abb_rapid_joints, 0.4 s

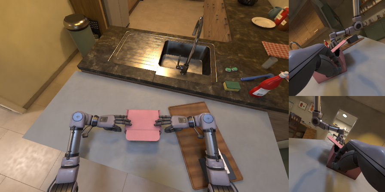R joints 10 14 96 86 -96 -67, 423 -135 892, -11 55 -83, 9 84 54, 38, tips 20 40 124, 21 51 122, 5 134 118, -18 127 113, -43 116 92. L joints 12 17 93 88 -97 -68, 426 151 892, -12 -55 -83, -7 84 -54, 37, tips 17 -40 124, 21 -51 123, 5 -133 117, -18 -127 113, -43 -116 92. Torso joints 498. Base. Head 0 58. Camera 229 0 1597, 53 0 -85, 0 -100 0
T_ROB_R: MoveAbsJ [10.2,14.4,95.5,85.9,-95.9,-67.0], vmax, fine, tool0;
T_ROB_R: g_MoveTo 37.8;
T_ROB_R: Set_thumb [20.5,40.0,124.3];
T_ROB_R: Set_index [20.9,51.3,122.4];
T_ROB_R: Set_middle [5.0,134.2,117.5];
T_ROB_R: Set_ring [-18.2,127.4,112.7];
T_ROB_R: Set_little [-43.0,116.4,92.1];
T_ROB_L: MoveAbsJ [11.6,16.5,93.0,88.2,-97.1,-68.5], vmax, fine, tool0;
T_ROB_L: g_MoveTo 36.7;
T_ROB_L: Set_thumb [16.8,-40.2,123.8];
T_ROB_L: Set_index [20.8,-50.9,122.7];
T_ROB_L: Set_middle [5.0,-132.8,117.3];
T_ROB_L: Set_ring [-18.2,-126.8,112.9];
T_ROB_L: Set_little [-43.0,-116.4,92.1];
Set_torso [498.3];
Set_base [0.0,0.0,0.0];
Set_head [0.0,58.0];

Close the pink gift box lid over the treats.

T_ROB_R: MoveAbsJ [10.8,15.0,96.1,86.5,-96.1,-65.9], vmax, fine, tool0;
T_ROB_R: g_MoveTo 21.5;
T_ROB_R: Set_thumb [20.8,44.1,122.4];
T_ROB_R: Set_index [20.8,47.8,120.8];
T_ROB_R: Set_middle [5.0,131.3,118.2];
T_ROB_R: Set_ring [-17.8,126.8,113.2];
T_ROB_R: Set_little [-43.1,116.8,91.4];
T_ROB_L: MoveAbsJ [12.1,17.1,93.6,88.9,-97.2,-67.3], vmax, fine, tool0;
T_ROB_L: g_MoveTo 20.8;
T_ROB_L: Set_thumb [17.9,-44.8,122.3];
T_ROB_L: Set_index [20.8,-47.4,121.3];
T_ROB_L: Set_middle [5.0,-129.0,120.9];
T_ROB_L: Set_ring [-18.7,-126.8,112.9];
T_ROB_L: Set_little [-43.5,-117.5,90.9];
